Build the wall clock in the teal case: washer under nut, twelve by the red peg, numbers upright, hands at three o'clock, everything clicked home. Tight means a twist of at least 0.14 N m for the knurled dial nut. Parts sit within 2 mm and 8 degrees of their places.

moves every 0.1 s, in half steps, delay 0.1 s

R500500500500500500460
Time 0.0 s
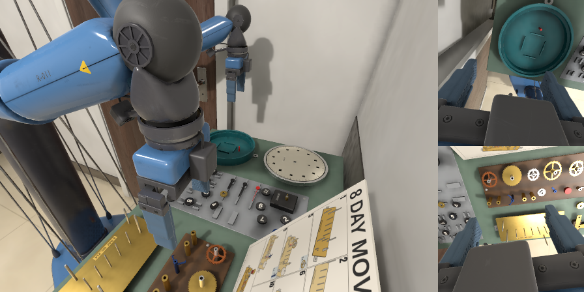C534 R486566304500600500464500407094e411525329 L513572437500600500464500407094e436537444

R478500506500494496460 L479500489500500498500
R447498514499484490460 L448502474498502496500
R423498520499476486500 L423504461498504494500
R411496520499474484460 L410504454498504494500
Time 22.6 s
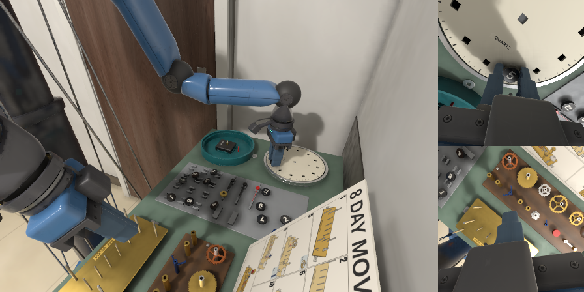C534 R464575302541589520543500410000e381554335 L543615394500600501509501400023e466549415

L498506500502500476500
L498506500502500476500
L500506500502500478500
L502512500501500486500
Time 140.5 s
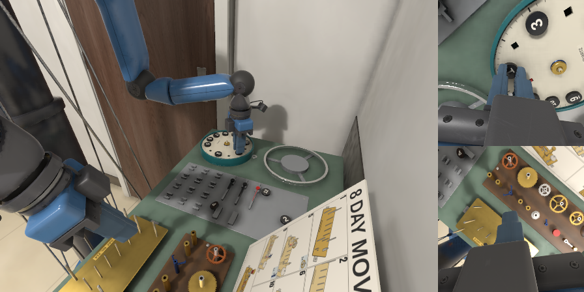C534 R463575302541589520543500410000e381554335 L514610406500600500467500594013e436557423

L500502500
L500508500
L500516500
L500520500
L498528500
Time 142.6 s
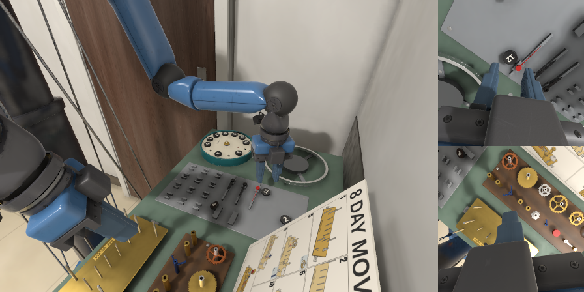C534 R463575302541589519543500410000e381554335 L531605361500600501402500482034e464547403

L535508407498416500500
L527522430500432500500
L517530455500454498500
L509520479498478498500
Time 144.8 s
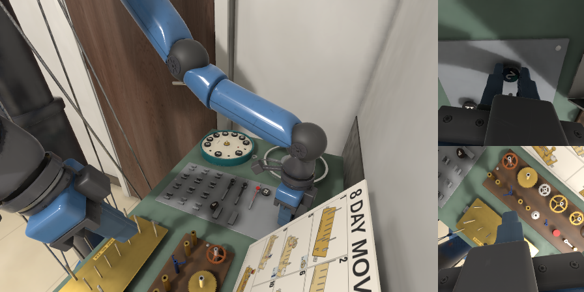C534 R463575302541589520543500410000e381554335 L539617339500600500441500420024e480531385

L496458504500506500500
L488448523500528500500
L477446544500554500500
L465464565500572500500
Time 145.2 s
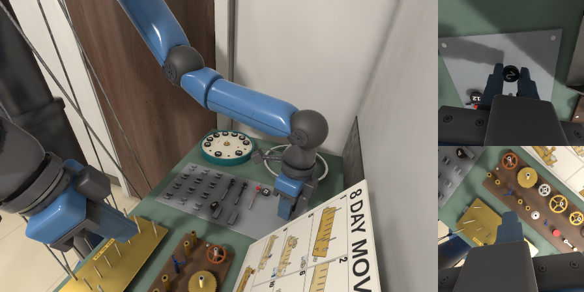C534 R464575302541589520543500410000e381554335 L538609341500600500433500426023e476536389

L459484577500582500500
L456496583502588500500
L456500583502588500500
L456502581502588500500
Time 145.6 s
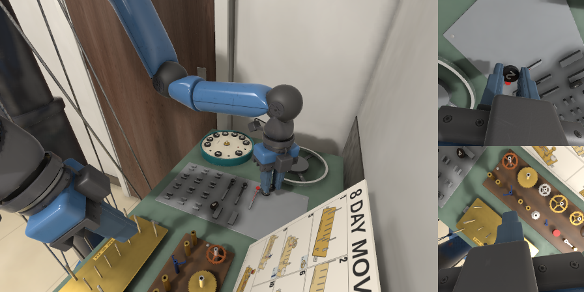C534 R463575302541589520543500410000e381554335 L530604357501600500403501477023e463547402

L456502581502586500500
L456502581502586500500
L458500581502586500500
L458500581502586500500
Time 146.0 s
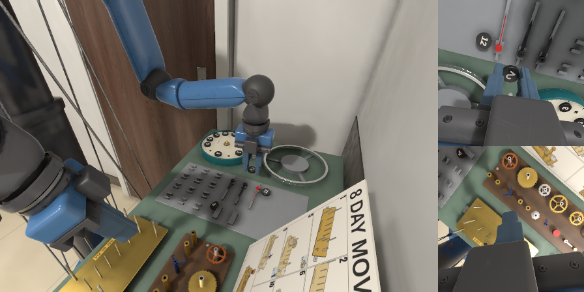C534 R463575302541589520543500410000e381554335 L520604375501600500409501542023e450554414

L458500581502586500500
L458502581502586500500
L459502575502584500500
L466504559502570500500
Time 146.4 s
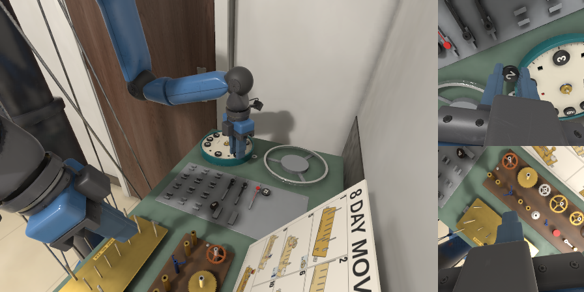C534 R463575302541589520543500410000e381554335 L510604393502600500455501589023e436557422

L477506542502550500500
L489504521502528500500
hold
L500500500
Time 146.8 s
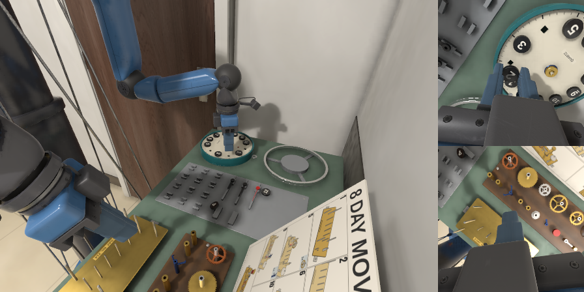C534 R463575302541589520543500410000e381554335 L505605403502600500493500600023e428557425

hold
L500504500
L500522500502500502500
L502538498504500502500
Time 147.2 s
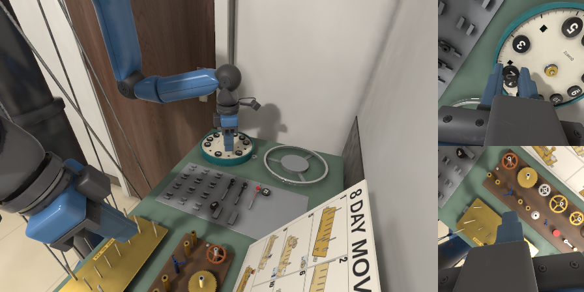C534 R463575302541589520543500410000e381554335 L505605403502600500493500600023e428557425

L504532498504500500500
L502516500502500500510
L500504500500500500506
hold
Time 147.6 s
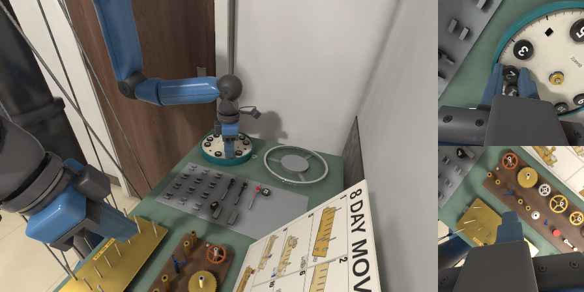C534 R463575302541589520543500410000e381554335 L505612403501600503493497600023e429557425

hold
hold
L500500500
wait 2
L500494500496500500500
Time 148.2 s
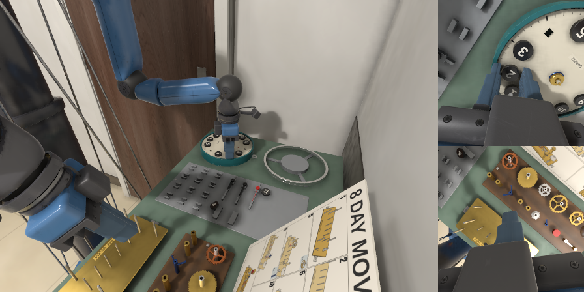C534 R463575302541589520543500410000e381554335 L505612403501600503493497600029e429557425

L500490500494500502484
hold
hold
L500498500
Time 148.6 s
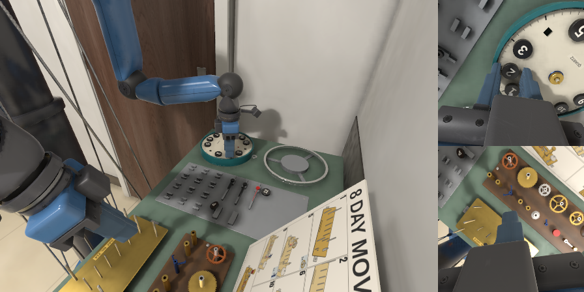C534 R463575302541589520543500410000e381554335 L505611403500600500493500600029e429557425

hold
hold
L500502500
L500508500
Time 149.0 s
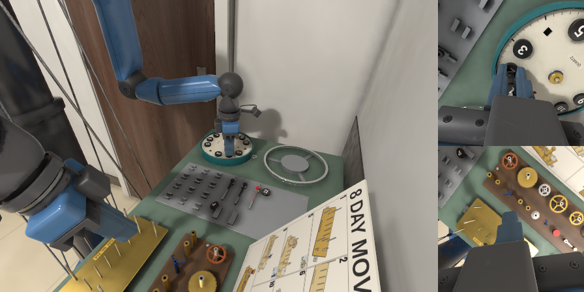C534 R463575302541589520543500410000e381554335 L505610403500600500493500600013e429557425

L500516500
L500522500
L498528500
L500528500
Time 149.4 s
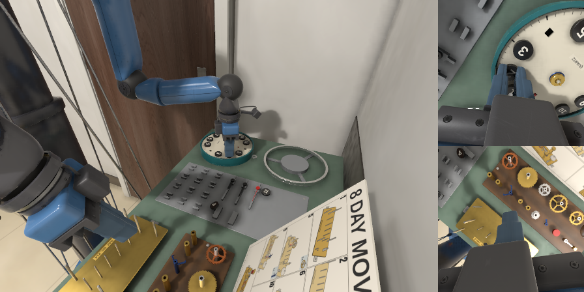C534 R463575302541589520543500410000e381554335 L506612403500600500493500600013e429557425

hold
hold
L500496500
L498466494498502500521
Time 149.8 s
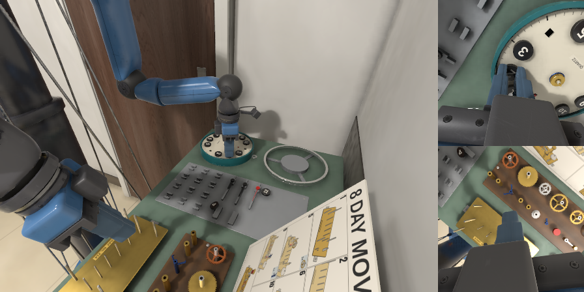C534 R463575302541589520543500410000e381554335 L506612403501600500493500600013e429557425

L494456468493510490500
L482468441491518481500
L472484422490524477500
L472494412490526475500
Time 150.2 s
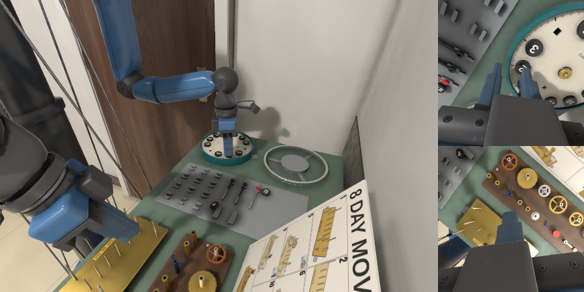C534 R464575302541589520543500410000e381554335 L504605396507600496501504600034e425557426

L475498408490526473500
L477498409490526473500
L475498410492524473500
L473500410494524472500
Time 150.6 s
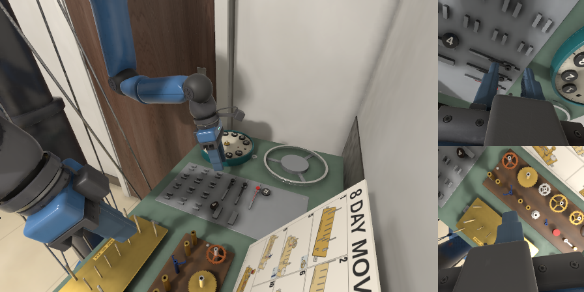C534 R463575302541589520543500410000e381554335 L498604376525596486522508597034e420556432

L474508412494524472500
L476516420494522474500
L484526443497516480500
L492532467499510488500
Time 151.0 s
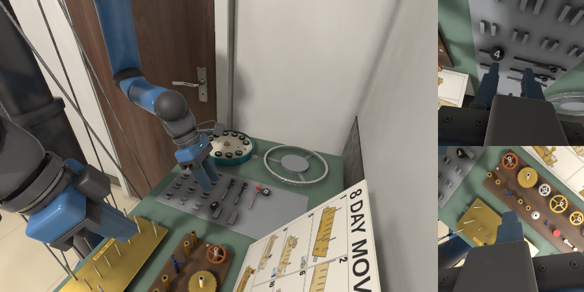C534 R463575302541589520543500410000e381554335 L492606357541588477540505591034e422556436

L497522484500504494500
hold
hold
hold
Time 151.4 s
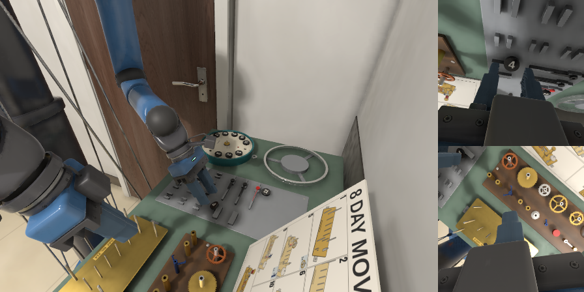C534 R464575302541589520543500410000e381554335 L491611352546585475544503590034e423556436

L510520495502500500500
L520536493504500500500
L518528493
L510514495
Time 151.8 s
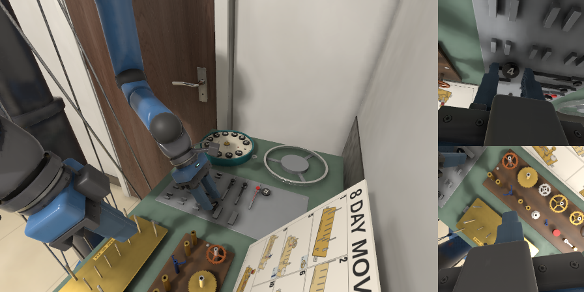C534 R463575302541589520543500410000e381554335 L493615351546586476544501590034e425556433

hold
hold
L498498500500500500466
hold
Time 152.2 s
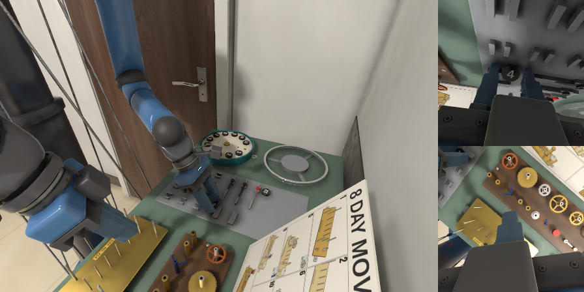C534 R463575302541589520543500410000e381554335 L494616351546586477544501590034e425556432

hold
hold
hold
hold
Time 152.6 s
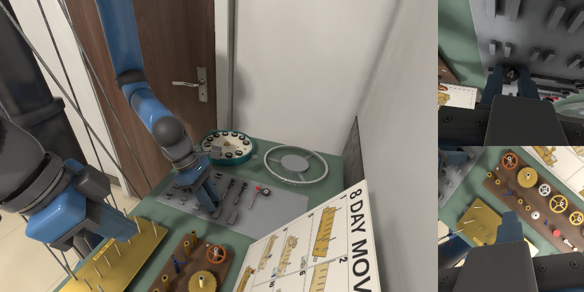C534 R463575302541589520543500410000e381554335 L494616351546586477544501590024e425556432

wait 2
L492482505
L485466511498496502500
L487456521491478511500
L494450530483458519500
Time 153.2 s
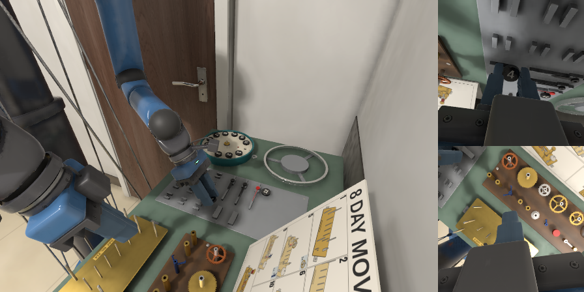C534 R463575302541589520543500410000e381554335 L492611353545586477541503591024e424556434

L499460536480444524500
L499474542478438524500
L499486546478436524500
L497496546480436524500
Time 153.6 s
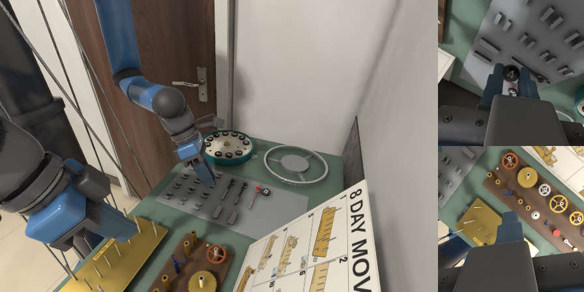C534 R463575302541589520543500410000e381554335 L492603361539590480497523597024e421556436

L497500548482434523500
L498500550482432523500
L498500550484430523500
L498502550486430523500
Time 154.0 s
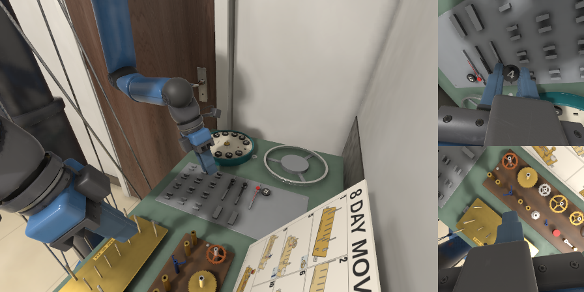C534 R463575302541589520543500410000e381554335 L491603372531594484445531577024e417555438

L498502550485428521500
L498502552487426521500
L498500552489424521500
L498500552491424521500
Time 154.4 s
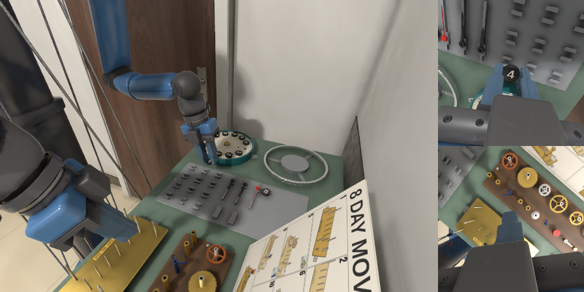C534 R463575302541589520543500410000e381554335 L491604384522597489408524531024e413554437

L498500554493422519500
L498500554495420518500
L498500554495420518500
L498500554497420516500
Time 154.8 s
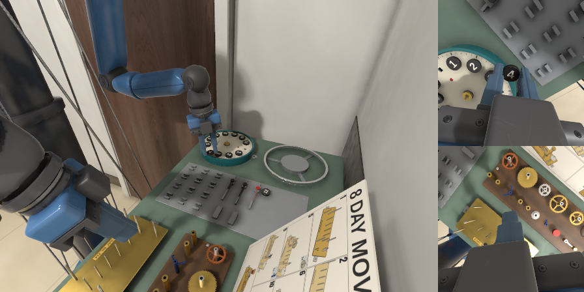C534 R463575302541589520543500410000e381554335 L490604396512599494405510470024e411554434

L498502556501418516500
L498504552503418516500
L499504542503432512500
L498504530505450508500
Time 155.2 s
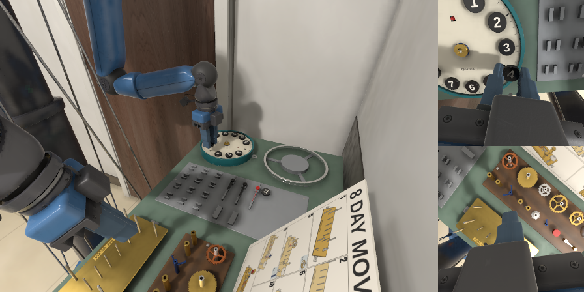C534 R463575302541589520543500410000e381554335 L490604408503600498440500420024e411555430

L499502516504472506500
hold
L500500500500500500500
hold
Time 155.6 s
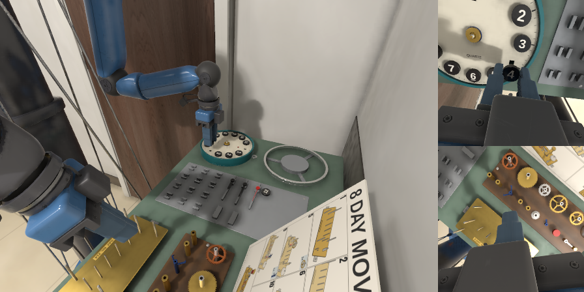C534 R463575302541589520543500410000e381554335 L490605411499600500455500411024e412555428

L498504498
L498522498
L500538500
L500530500
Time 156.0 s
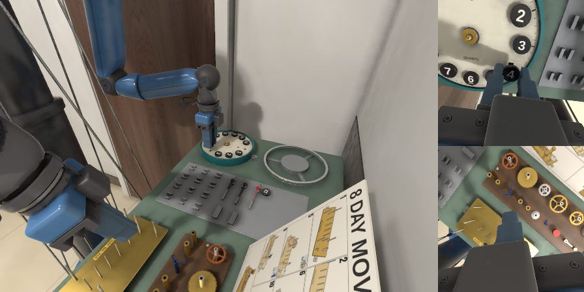C534 R463575302541589520543500410000e381554335 L489608411499600500454500411024e412555429

L500516500500502500510
L500506500500502500505
hold
hold
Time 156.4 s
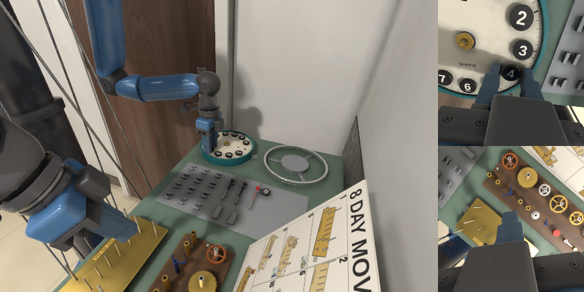C534 R463575302541589520543500410000e381554335 L489612411499600500454500411034e412555429

hold
hold
hold
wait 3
L500494500
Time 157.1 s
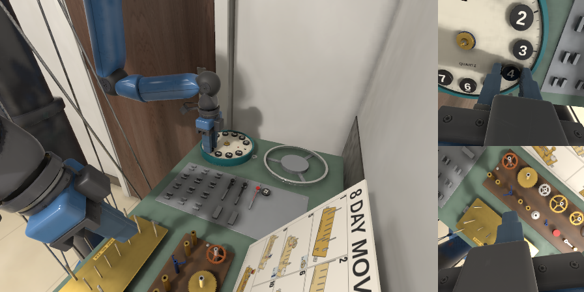C534 R463575302541589520543500410000e381554335 L489612411499600500454500411029e412555429

L500490498500500498484
hold
L500498500
hold
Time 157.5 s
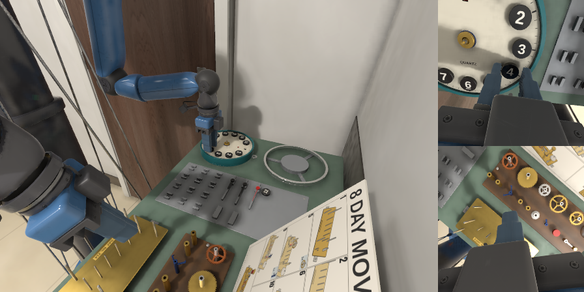C534 R463575302541589520543500410000e381554335 L489610411500600500454500411029e411555429

hold
hold
hold
L498508500
L498516500
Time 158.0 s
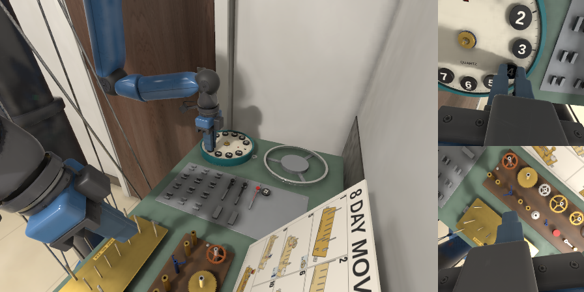C534 R463575302541589520543500410000e381554335 L489610411500600500454500411013e411555429

L500522500
L500528500
L500528500
hold
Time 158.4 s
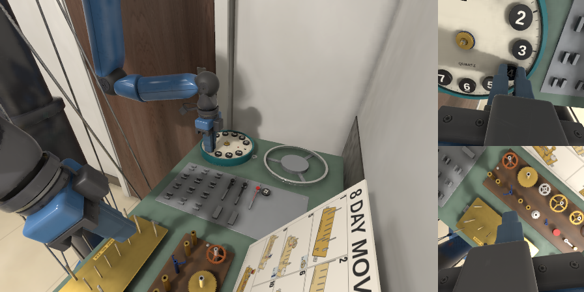C534 R463575302541589520543500410000e381554335 L489612411501600500454501411013e412555429

hold
L500494500
L504466496498500502521
L528456472
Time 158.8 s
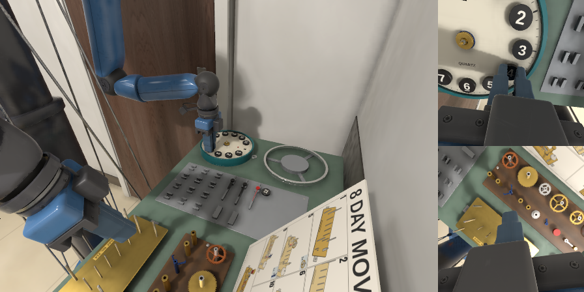C534 R463575302541589520543500410000e381554335 L489611411500600500454500411013e411555429

L548468444500504500500
L561486427
L568496419500504500500
L574498416500506500500
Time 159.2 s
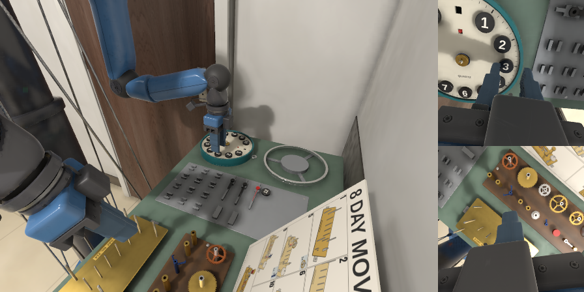C534 R463575302541589519543500410000e381554335 L498605400500600500452500412034e424557427

L574498418
L572498419498504500500
L570500419498506500500
L570502419
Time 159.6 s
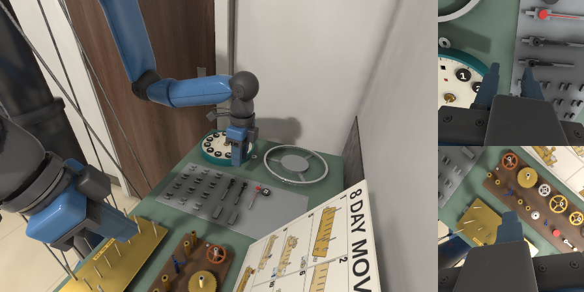C534 R464575302541589520543500410000e381554335 L515605381499600500449500414034e444555417

L567506423500504498500
L552520440500504498500
L533530464
L515522485
